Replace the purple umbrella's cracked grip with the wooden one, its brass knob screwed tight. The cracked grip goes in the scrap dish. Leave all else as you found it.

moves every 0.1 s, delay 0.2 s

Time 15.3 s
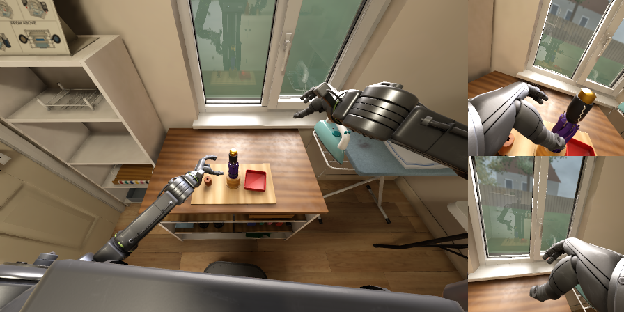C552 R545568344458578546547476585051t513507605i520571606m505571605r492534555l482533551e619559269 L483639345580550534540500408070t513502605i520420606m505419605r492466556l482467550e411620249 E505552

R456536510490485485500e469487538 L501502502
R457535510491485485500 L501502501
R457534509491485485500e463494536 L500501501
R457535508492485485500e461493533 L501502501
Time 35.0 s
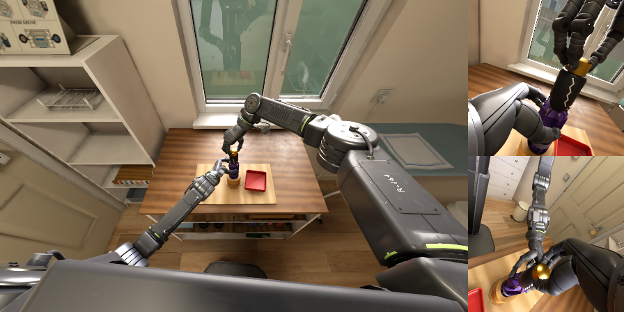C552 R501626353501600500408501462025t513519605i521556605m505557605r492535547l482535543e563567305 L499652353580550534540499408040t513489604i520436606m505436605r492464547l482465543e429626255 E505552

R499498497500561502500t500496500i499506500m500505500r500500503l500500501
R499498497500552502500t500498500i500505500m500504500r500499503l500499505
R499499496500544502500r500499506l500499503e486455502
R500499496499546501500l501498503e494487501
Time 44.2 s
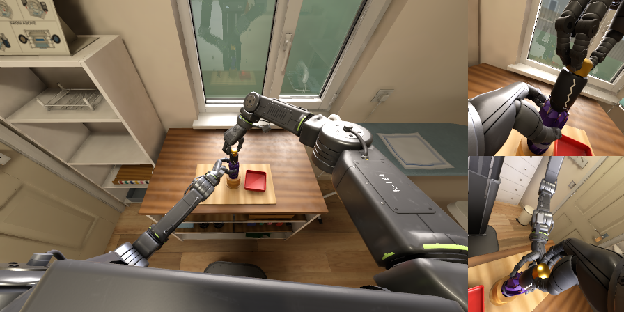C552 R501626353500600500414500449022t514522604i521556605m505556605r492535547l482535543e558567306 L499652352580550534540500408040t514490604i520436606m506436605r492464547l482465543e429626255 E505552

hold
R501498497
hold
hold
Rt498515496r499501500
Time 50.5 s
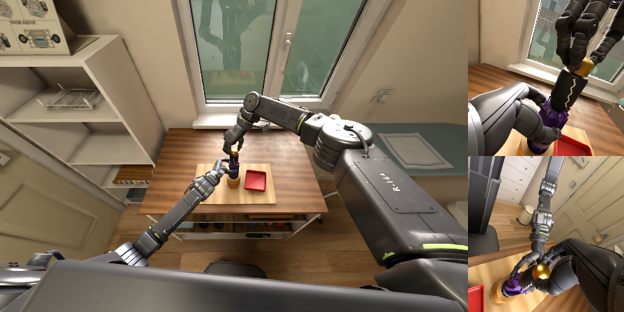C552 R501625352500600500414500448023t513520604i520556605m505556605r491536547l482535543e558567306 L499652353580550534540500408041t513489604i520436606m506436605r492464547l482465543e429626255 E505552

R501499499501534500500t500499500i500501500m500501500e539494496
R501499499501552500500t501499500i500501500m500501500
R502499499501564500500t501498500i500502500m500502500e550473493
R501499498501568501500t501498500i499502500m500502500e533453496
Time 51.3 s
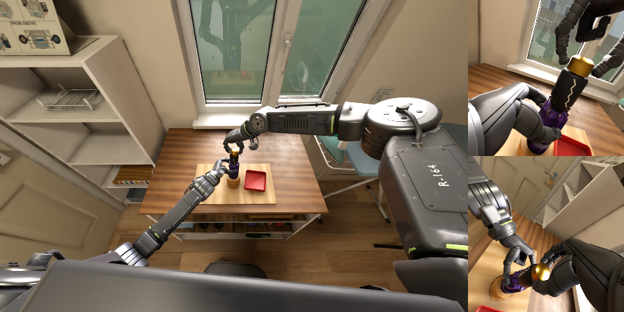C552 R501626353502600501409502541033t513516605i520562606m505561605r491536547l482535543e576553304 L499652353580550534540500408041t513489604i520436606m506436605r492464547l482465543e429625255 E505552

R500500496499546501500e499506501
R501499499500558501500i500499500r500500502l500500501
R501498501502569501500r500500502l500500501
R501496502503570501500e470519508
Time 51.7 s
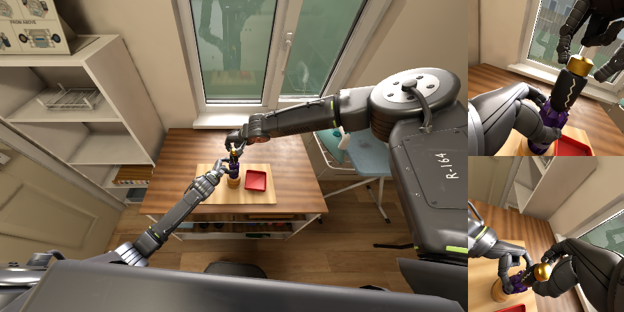C552 R501626352502600498437502578036t513515605i520564606m505563605r491534553l481534547e572541304 L499652353580550534540500408041t514489605i520436606m505436605r492464547l482465543e429625255 E505552

R499497500503552500500r500500502l501500501
R499498499502529500500l501499502
hold
R502500499500503500500
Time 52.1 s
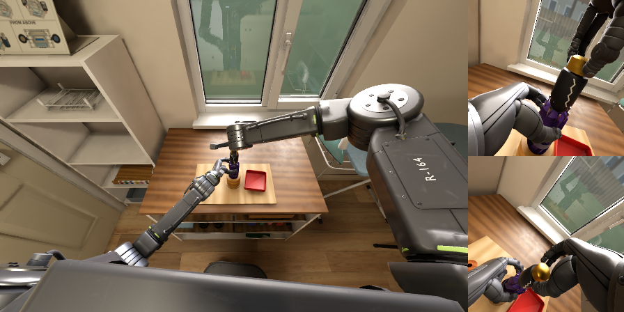C552 R501625353500600500506500600035t513515605i520563606m505563605r492534555l482533548e566549307 L499652353580550534540500408041t514489605i520436606m505436605r492464547l482465543e429626255 E505552

Rl500500501
hold
Rt500506500i500493500m500495500
hold
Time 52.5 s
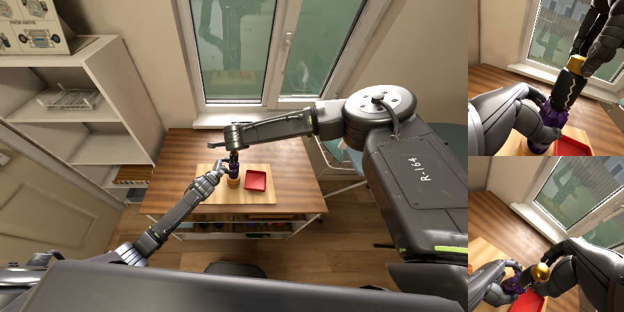C552 R501625353500600500509500600035t513515605i520563606m505563605r492534555l482533550e564549307 L499652353580550534540500408041t514489605i520436606m505436605r492464547l482465543e429625255 E505552

R500499499499499500500i500493500m500495500
R500499499499498500500i500495500m500495500
R500499499500497500500t500499500i500498499m500495500
R500499499500495500500m500497500
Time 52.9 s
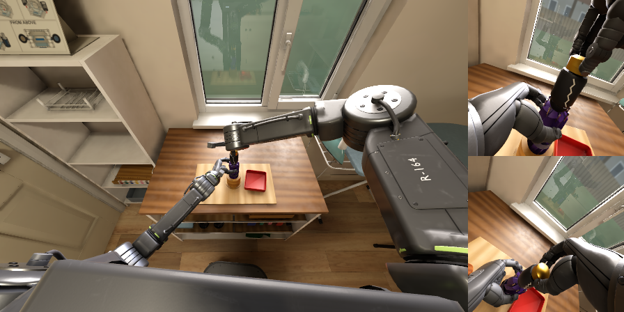C552 R501625353500600500508500600025t513519605i520557606m505557606r492534555l482533550e565549307 L499652353580550534540500408041t514489605i520436606m505436605r492464547l482465543e429625255 E505552

R500499499500493500500t500508499i499494499m500498499
R500499498500490500500t501514497i499492499m500497498r500500498l500500498
R501499498500479500500t501514497i499492498l501500498
R501499498500461500500m500496498r500500497e523495495
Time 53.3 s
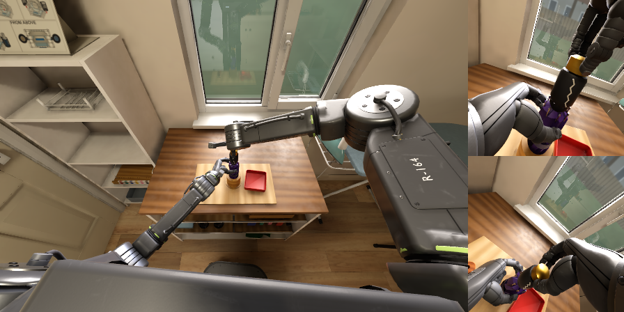C552 R501625353500600500502500600024t513519605i520556606m505556606r492534555l482533550e565549306 L499652353580550534540500408041t514489605i520436606m505436605r492464547l482465543e429625255 E505552

R501499499500447500500t501511497l501501498
R501499498500445501500t501512497i499491498r500500498e517486495
R501499498499449501500t501514496m500495498r500500498l500500498
R501499499500453501500t501516496i498490497m500494498r500500498l500500498e504492498
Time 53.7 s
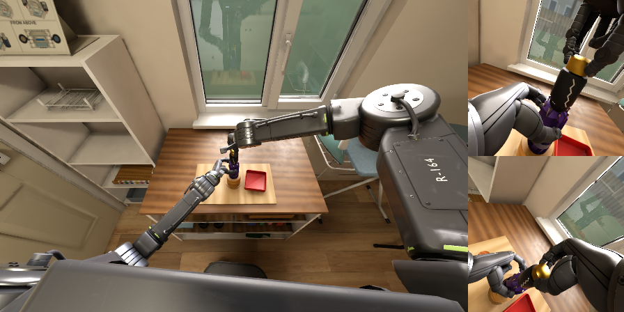C552 R501626353501600499459501591023t513520605i520556606m505556605r492534552l483533547e571548305 L499652353580550534540500408041t513490604i520437606m505436605r492464547l482465543e429626255 E505552

R500499500500456501500i498489497r500500498
R500499501501458501500t502515496r500500498l500500498
R501499500500457501500r500501498
R501499498500449500500
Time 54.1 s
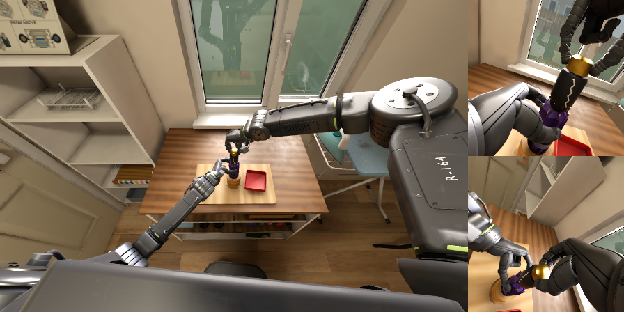C552 R501625353501600499418501557022t512521604i520556606m506555605r492534550l482533545e574545304 L499652353580550534540500408040t514490605i520437606m505436605r492464547l482465543e429626255 E505552

R501499497500440500500 Lt502471493i499516496
R500499497500432501500e455535507
R500499497500432501500r500501499l500501499
R499499497500449502500
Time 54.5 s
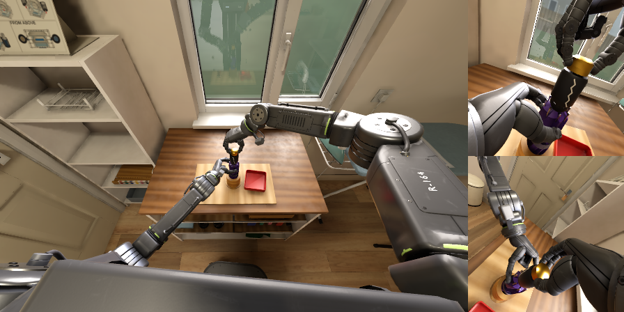C552 R501625353502600500400502501022t513520604i520556606m506555605r492534548l482533544e575561304 L499651353579550534540500408040t513490605i520437606m505436605r492464547l482465543e429625255 E505552

R499499497500471501500
hold
hold
hold
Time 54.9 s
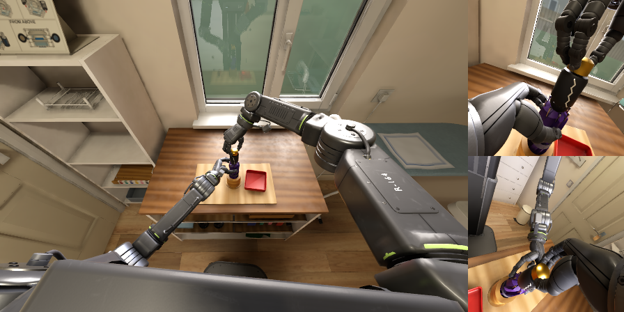C552 R501625353499600499414499449022t513520604i520555606m506555605r492535547l482534543e558567306 L499651352580550534540500408040t513490605i520437606m505436605r492464547l482465543e429625255 E505552

hold
hold
R500499499500506499500t501513497i499492498m499496499l500501500
R501499499500514499500t500505499i499497499m500498499
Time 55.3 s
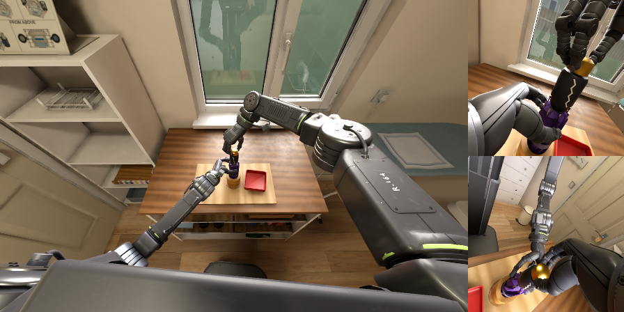C552 R501625353499600499414499448022t513520604i520555606m506555605r492535547l482534543e558566306 L499651353580550534540500408040t513490604i520437606m505436605r492464547l482465543e429625255 E505552

R502499499501534499500t500499500i500501500m500501500l500499500e538494497
R502499499501552500500i500501500l500499500
R502499498501565500500t501498500i500502500m500502500e552473493
R500498497501568501500t501497500i500502500m500503500e534452496
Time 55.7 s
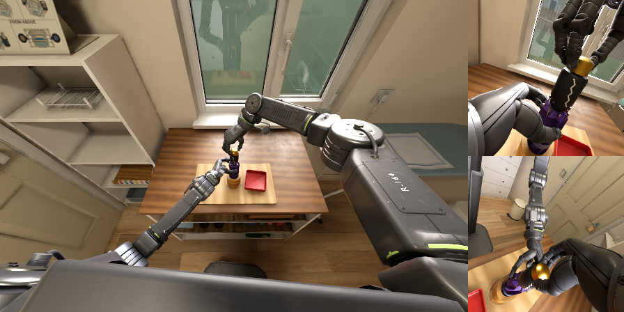C552 R501625353501600500405501469024t512519605i521557606m506556605r492535547l482534543e563566306 L499651353580550534539500408040t513490604i520437606m505436605r492464547l482465543e429626255 E505552

R499498497501560502500t501495500i499506500m500505500r500500501l500500501
R499498497501549502500i499506499m500505500r500498502l501499503
R500499497500541502500t500498500i500504499r500499505e477448502
R500499497499539501500t500501500m500502500r500499504l501499504e485473501
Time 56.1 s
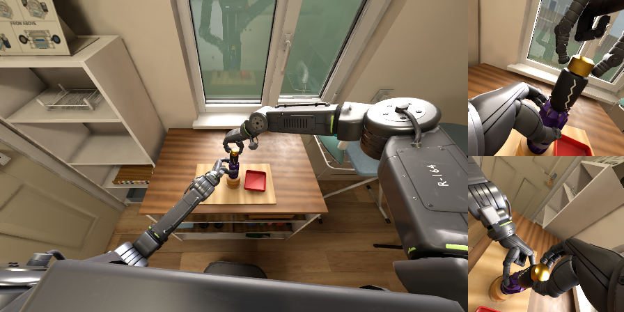C552 R500626353502600501409502541033t513515605i520561606m506560605r492535548l481534544e576553304 L499652353580550534539500408040t513490604i520437606m505436605r492464547l482465543e428625255 E505552

R500500497499548501500l500500503e498505501
R500499499500560501500i500499500r500500502l500500503
R501498502502569501500e491533505
R501496502503569501500r500500502
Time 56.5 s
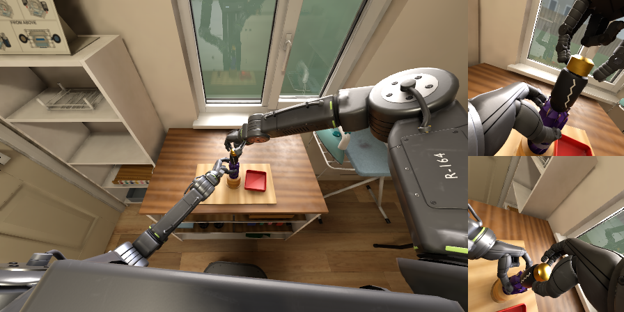C552 R501626352502600498439503579035t513515605i520564605m506563605r492534552l482533548e572541305 L499652353580550534540500408040t513490604i520437606m505436605r492464547l482465543e429625255 E505552

R500497500502550500500l500500501
Rr500500502
R500499499501510499500
hold
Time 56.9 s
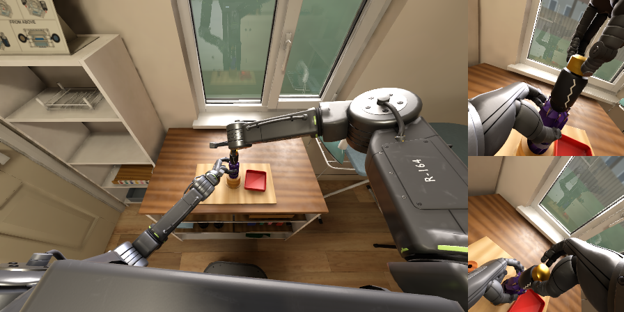C552 R501625353500600500504500600035t513515605i520563605m506563605r492534554l482533550e567550306 L499651353580550534540500408040t513490604i520437606m505436605r492464547l482465543e429625256 E505552

hold
hold
R500500498499499500500t499505500i500496500m500496500
R501500498499498500500
Rt500505500i500496500m500496500
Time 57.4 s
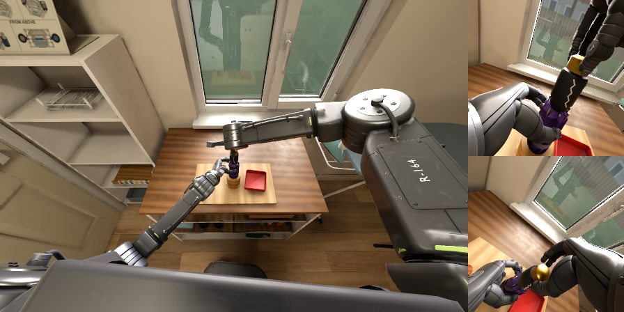C552 R501625353500600500509500600035t513515605i520563605m506563605r492534556l482533550e565551307 L499651353580550534540500408040t513490604i520437606m505436605r492464547l482465543e429625256 E505552

R501499498500497500500t500499500i500496500m500496500
R501499499500496500500t500499500i500496500m500496500
R500499499500494500500i500496500m500495500
R501499499500491501500i500496500m500501500
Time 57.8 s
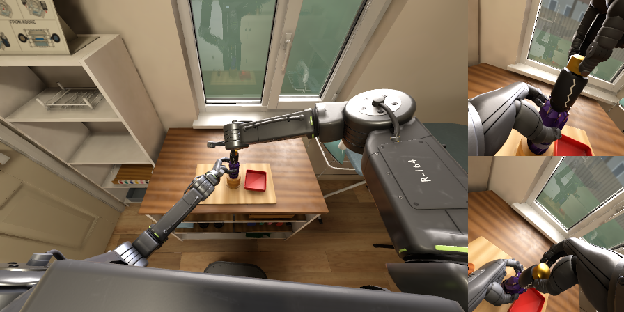C552 R501625353500600499506501600026t513518605i520557605m506558605r492534556l482533550e566551306 L499651353580550534540500408040t513490604i520437606m505436605r492464547l482465543e429625256 E505552

R501499498500485501500i500495500
R501500498500468500500t500507499i499499500m500497499r500500499
R501500498500451500500t501512498i499497499m500494499r500500498l500500498e524491494
R501500499500444500500r500500497l501500498
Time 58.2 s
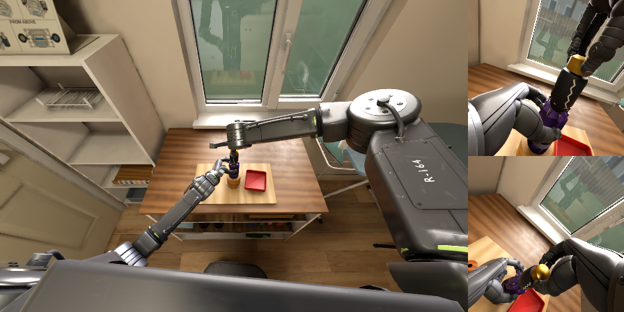C552 R501625353500600499497501600026t513517605i521555606m506557605r492534556l482533550e568550306 L499651353580550534539500408040t513490604i520437606m505436605r492464547l482465543e429625255 E505552

R502499499500445501500i499495498m499495498
R501499499500449501500t499511497i499494498m499494498r500500498l501501498
R500499500501452501500t499513497i499493498m500493498r500500498
R500499501501455501500t499514496m500493498r500500498l500500498
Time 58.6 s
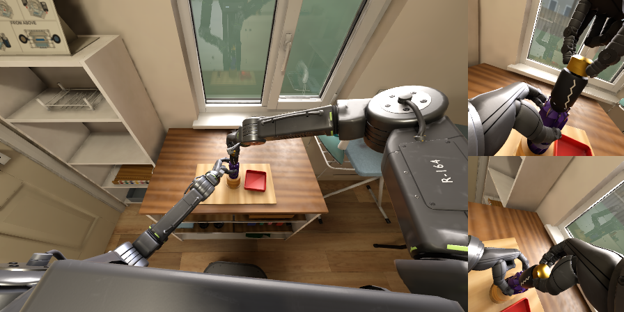C552 R501625352501600499443502582022t514520605i520555605m505556605r492534553l483533548e574548304 L499652353580550534540500408040t513490604i520437606m505436605r492464547l482465543e429626256 E505552

R500499501500455501500r500500498l500500498
R501499499499448501500t498514496r500500498
R501499498499439502500r499500498l500500498
R500499497499432502500
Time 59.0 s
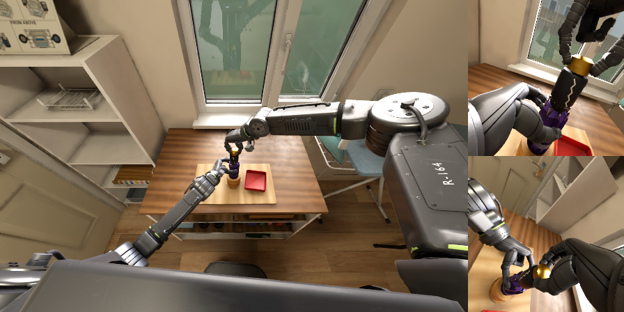C552 R501625353502600500409502542022t514521604i520555605m505555605r492534551l482533546e577552304 L499652353580550534540500408040t514489605i520436606m505436605r492464547l482465543e429625255 E505552

R499499497499431502500
R498499497499449502500r500501499l500501499
R499499497499471501500
R500499497
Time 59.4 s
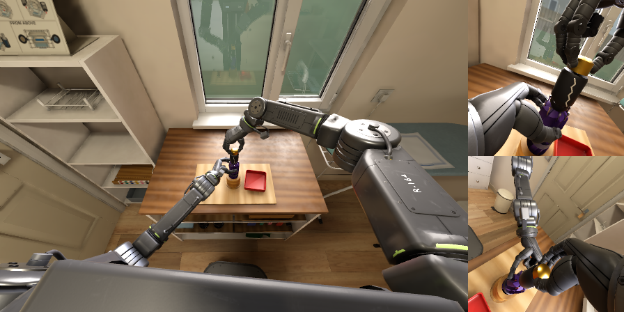C552 R501625353501600500404501471022t514521604i520555605m505555605r491533549l482533544e566566305 L499652353579550534540500408040t514489605i520436606m505436606r492464547l482465543e429625255 E505552

hold
Rt497509498i499495499m500495498r500501499l500501499
hold
R500499498500503500500t498505499i500497499m500497499
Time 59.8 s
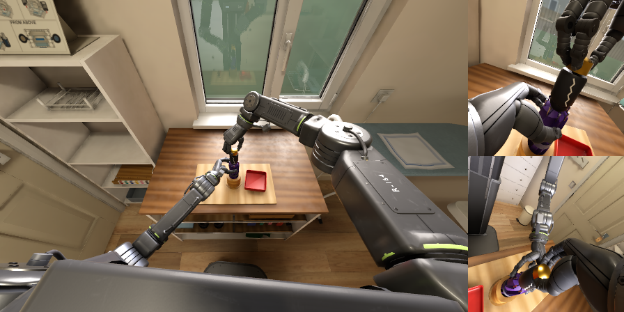C552 R501625353500600500414500448022t513521604i520555605m505556605r492534548l482534543e558568306 L499652353580550534540500408040t514489605i520436606m505436606r492464547l482465543e429625255 E505552

R500499497500508500500t500501500i500500499m500499500r500499501l500499501e510497500
R501499498500521500500t501500500i500501500m500501500
R502499498500541500500t501499500i500502500m500502500
R502499499501558500500t501499500i500502501m500502500e555484492
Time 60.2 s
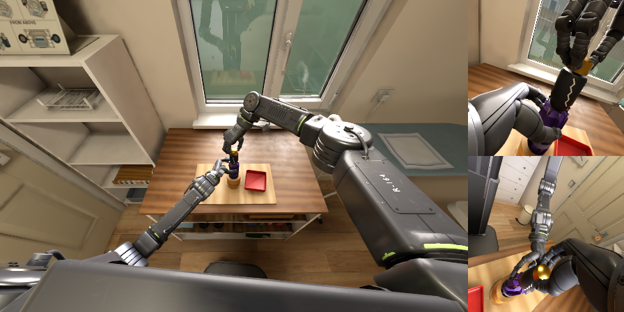C552 R501625353500600500413500451023t513519605i520555605m505556605r492535547l482535543e559567306 L499652353580550534540500408040t514489605i520436606m505436606r492464547l482465543e429625255 E505552

R501498499501567500500t500498500i500503500m500503500
R500498498501565501500t500496500i500507500m500506500r500500502l500500501e527448498
R499498497500557502500t500497500m500505500r500500503
R500498497500548502500t500499500i500504500m500503500r500499503l501499504e487440502
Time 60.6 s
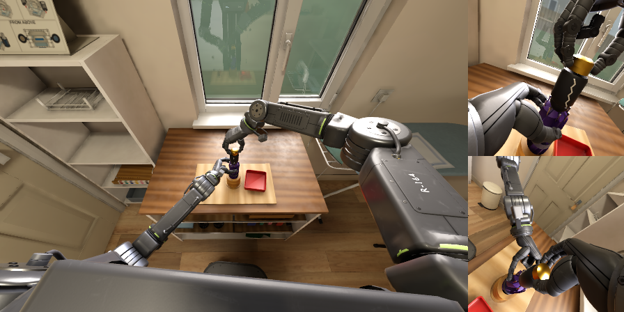C552 R501625353503600500401503515029t513517605i520558605m505559605r492534548l481534544e576558304 L499651353580550534539500408040t513489604i520436606m505436606r492464547l482465543e428625255 E505552

R500499496500542502500r500500505e488464501
R500500496499547501500l500500502e499499500
R500499498500558501500l500500501e499520502
R501498502501568501500l500500501
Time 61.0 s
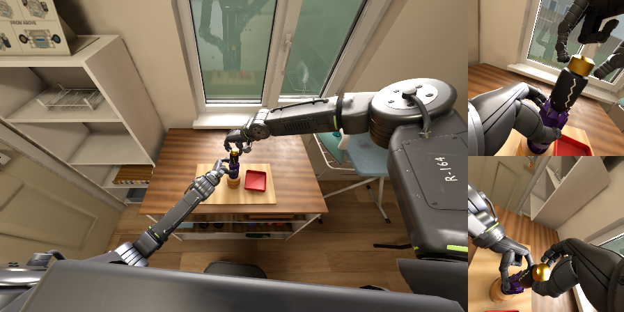C552 R501625353501600499421501561035t513516605i520564605m505563605r492533552l482533547e574544304 L499652353580550534540500408040t513489604i520436606m505436606r492464547l482465543e429625256 E505552

R500497503503572500500r500500501
R499497501503557500500l500500501
R499498499502534499500l500500501
hold
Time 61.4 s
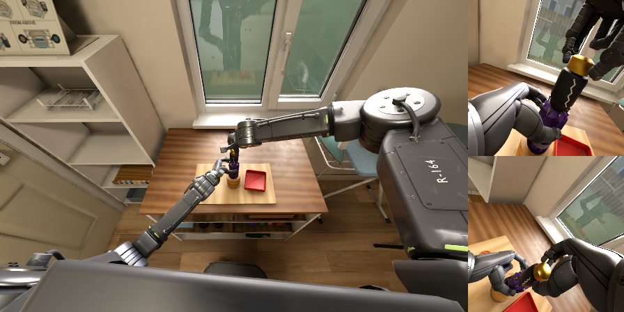C552 R501625353500600498489502599035t513516605i520564605m505563605r492534555l482533548e568551306 L499651353580550534540500408040t513489604i520436606m505436606r492464547l482465543e428625256 E505552

Rl501500501
hold
Lt503471493i497516496m500513495
Rt499504500i500496500m500496500
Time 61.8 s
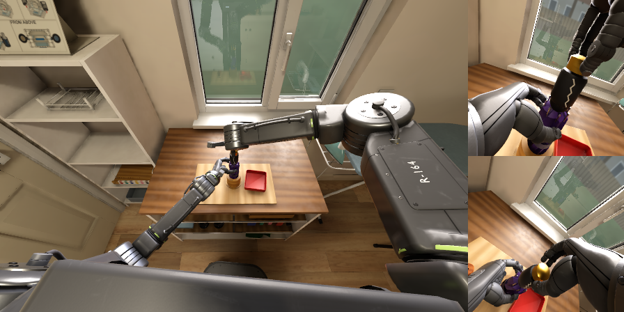C552 R501625353500600500508500600035t513516605i520564605m505563605r492534556l482533549e566552306 L499651353580550534540500408040t513489604i520436606m505436606r492464547l482465543e429625256 E505552

Rt499505500i500495500m500495500
R500499499500499501500t500505500i500495500m500495500e499496500
R501499499500498501500t500505500i500495500m500494500e500496500
R501499499500497500500t500500499i500495500m500495500e500496500
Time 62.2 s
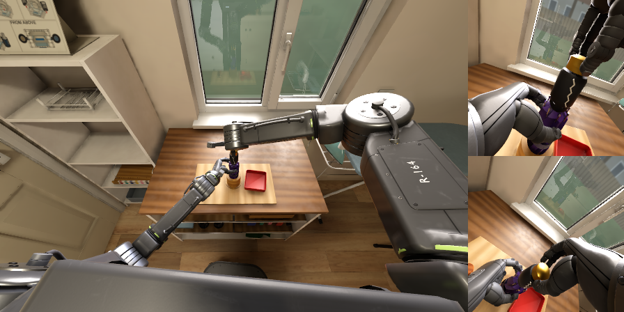C552 R501625353500600500508500600029t513519605i520561605m505560606r492534556l483533550e566552306 L499651353580550534540500408040t513490604i519436606m505436605r492464547l482465543e429625255 E505552

R501499499500496500500i499497500m500497500e502501500
R500499499500494500500t501507498i499498499m500498498e505502499
R500499499500491500500t501514498i499496499m500497498r500500498l500500498
R500499498500482500500t501518496i499494498m500494497
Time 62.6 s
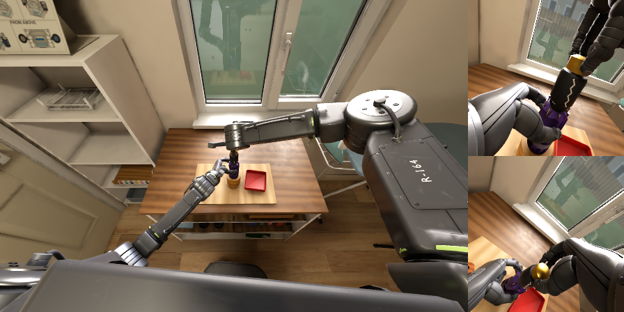C552 R501625353500600500505500600025t513519604i520556606m505556606r492534556l483533550e567552306 L499652353580550534539500408040t513490604i519437606m505437605r492464547l482465543e429625255 E505552

R500499498500464500500t501516496i499493498r500500497l500500498e521494495
R501499498500449501500i499492498m500493498l500500498
R501499498500443501500r500500498e520484494
R502499498500445501500r500500498l500500498
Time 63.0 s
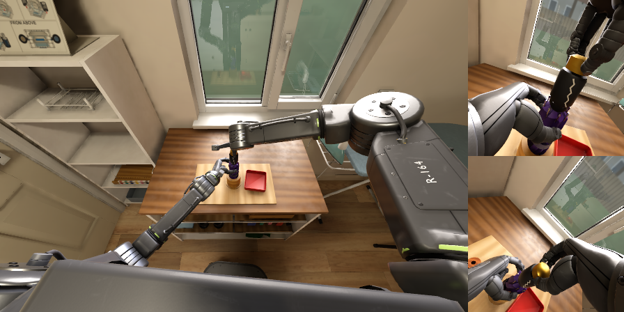C552 R501625353500600499486501599022t513522604i520557605m505556605r492534554l482533548e570551306 L499652353580550534540500408040t513490604i518436606m505436605r492464547l482465543e429625255 E505552

R501499499500450501500
R500498501501454501500t500514496r500500498l500501498e509514498
R499498501501455501500
R501499500501453501500r500500498l500501498
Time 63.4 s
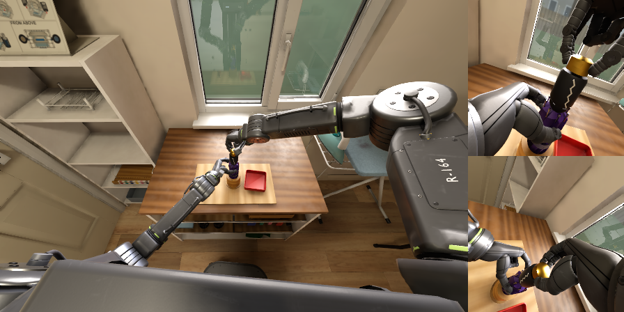C552 R501625352501600499430502571022t513522604i520557605m505556605r492534551l482533546e575546304 L499652353580550534540500408040t513490604i518437605m505437604r492464547l482465543e429625255 E505552

R501499498500445501500
R501499497500437501500
R499499497500431501500r500501499l500501499e449530508
R499499497500434501500
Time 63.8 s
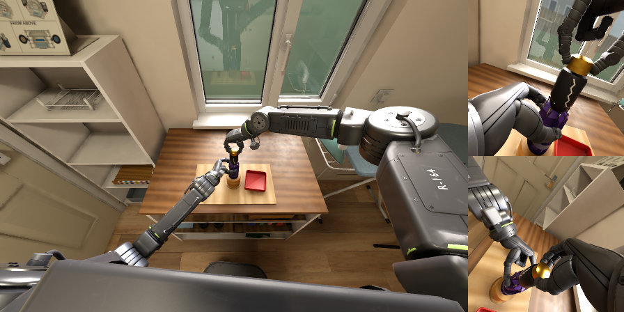C552 R501626353501600500403501525022t513522604i520557605m505556605r492534549l482534543e577559303 L499652353580550534540500408040t513490604i518437605m505437604r492464547l482465543e429625255 E505552

R499498497500453501500
R499498497
Rr499501499 Lt501471493i500515497m500512497
hold
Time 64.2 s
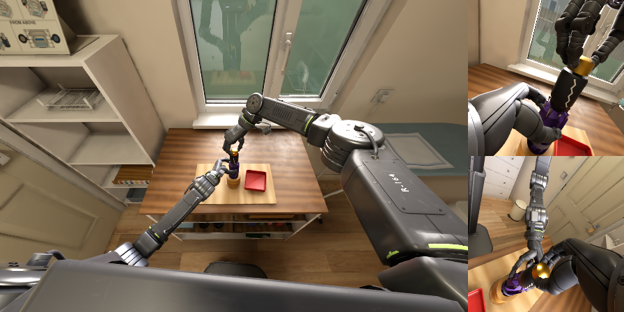C552 R501625353499600500411499455022t513522604i520557605m505556605r492535548l482535543e561567306 L499651353580550534540500408040t513490605i518437605m505437604r492464547l482465543e429625255 E505552

hold
hold
hold
hold
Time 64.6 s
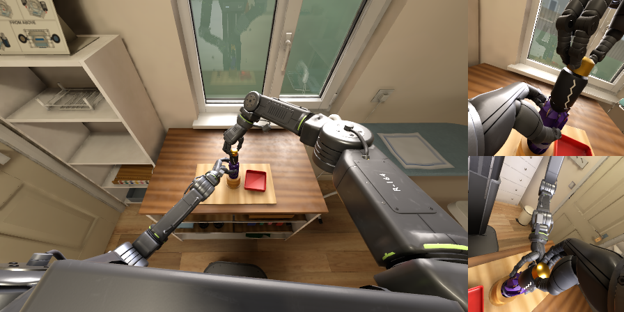C552 R501625353500600500414499448022t513522604i520557605m505556605r491535547l482535543e558567306 L499651352580550534540500408040t513490604i520437606m506436605r492464547l482465543e429625255 E505552

R501498498
hold
hold
hold
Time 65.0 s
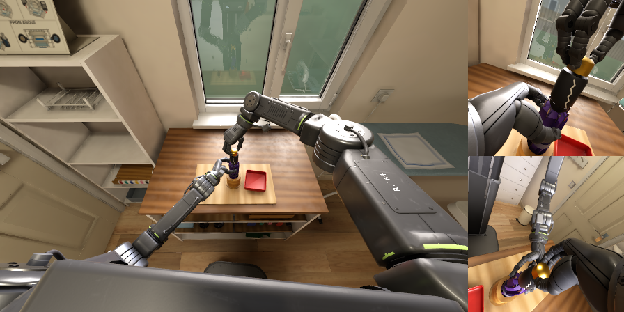C552 R501625353500600500414500448022t513522604i520557605m505556605r491535547l482535543e558567306 L499651352580550534540500408040t513490604i520437606m506436605r492464547l482465543e429625255 E505552

R500498498500505500500t499510497i499494498m500495498r500501500
R500498498500514500500t500503500i500498500m500499500r500501500
R501498498500533500500t500499500i500501500m500501500r500499500e538494496
R502498498500552500500t501499500i500502500m500501500r500499500
R502498498500565500500t501499500i500502500m500502500
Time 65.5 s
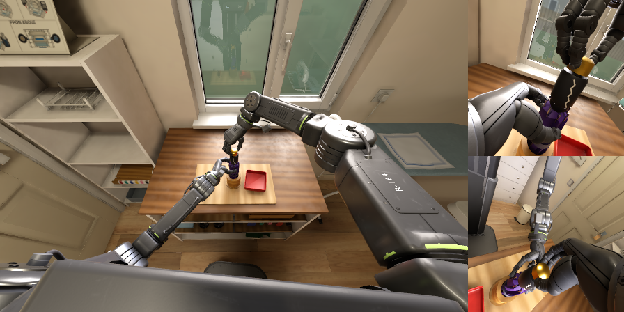C552 R501625352500600500412500453023t512521604i520557605m505556605r491536547l482535543e560567306 L499651352580550534540500408040t513490604i520437606m506436605r492464547l482465543e429625255 E505552

R501498498501568501500t501498500i500502500m500502500e536456495
R499498498501561502500t501496500i500505500m500506500r500500501l500500501 Lt503471493i498516496
R499498497501551502500t500496500i500504500m500505500r500500503l500499503
R500499497499543502500r500499503l501497504e485454502
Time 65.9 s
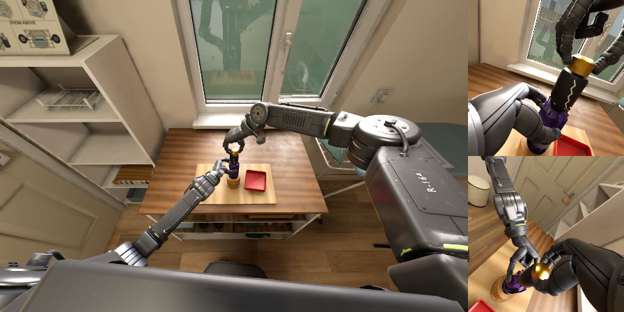C552 R501625353502600500403502526029t512518605i520560606m505559606r491535547l482535543e576554304 L499652353580550534539500408041t513490604i520437606m506436605r492464547l482465543e428625255 E505552

R500500496499544501500t500499500r500499506l500499503e493486501
R500500497499553501500r500499504l501498503e500514501
R500498500501564500500r500500504
R501497502502571500500l501499502e477520507
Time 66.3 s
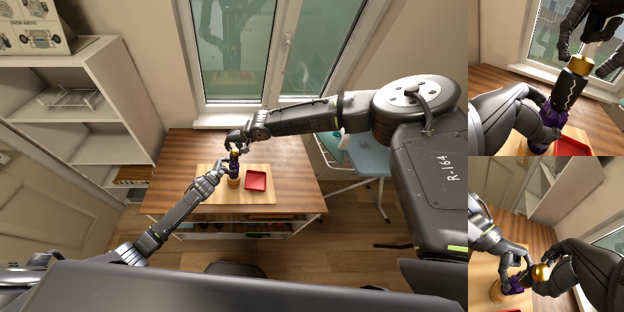C552 R501625352501600498430502571035t513515605i520564606m505563606r492534552l482533547e575545304 L499652353580550534540500408041t513490604i520437606m506436605r492464547l482465543e429626256 E505552

R500497502502565500500
R499498500502543500500l500500501
hold
R501499499501507500500
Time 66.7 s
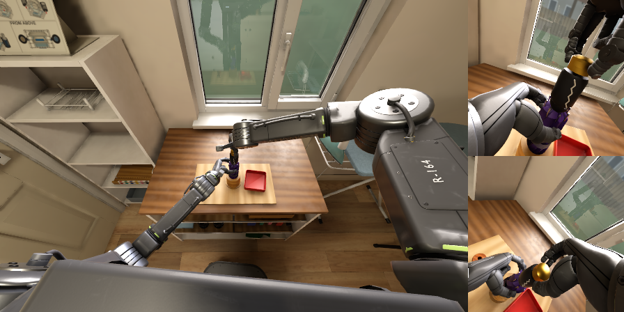C552 R501625352500600498490501599036t513515605i520564606m505563606r492534555l482532549e569550306 L499652353580550534540500408041t513490604i520437606m506436605r492464547l482465543e428625256 E505552

Rl500501501
hold
Rt500502500i500497500m500497500
R500500498500499499500t500505500i500494500m500494500
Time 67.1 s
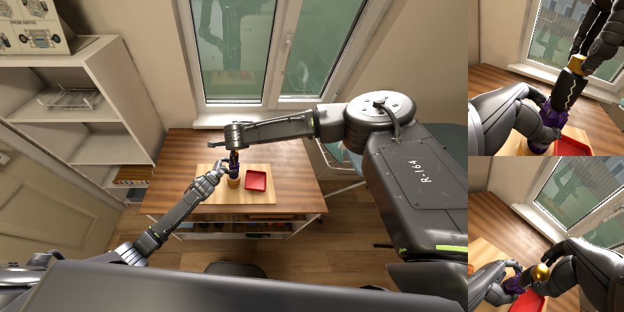C552 R501625353499600500509500600036t513515605i520564606m505563606r492534555l482532549e566551306 L499652353580550534540500408041t513490604i520437606m506436605r492464547l482465543e429625256 E505552

Rt500505500
R500500498500498499500t500505500i500494500m500494500
R500500499500498500500t500499500i500494500m500494500
R500500499500496500500t500502499i499498499m500498499
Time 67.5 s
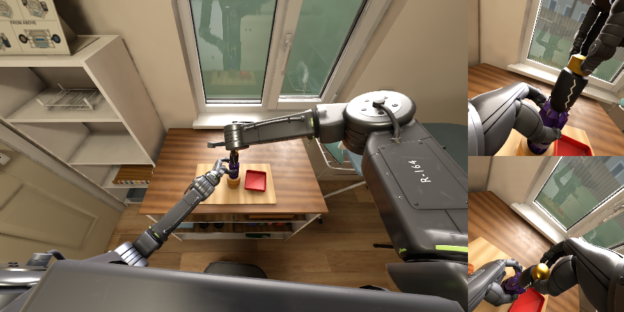C552 R501625352500600500508500600027t513519605i520559606m505559606r492534555l482533550e566551306 L499652353580550534540500408040t513490604i520437606m506436605r492464547l482465543e429625255 E505552

R501500499500495500500t500508498i499497499m500497498r500500499l500500499
R501500498500492500500t501516496i499496498m500496497r500500497l500500498
R501499499500488500500t501517496i499493498m500494497l501500498
R500499498500472500500t501515496m500493498l501500498e518496496
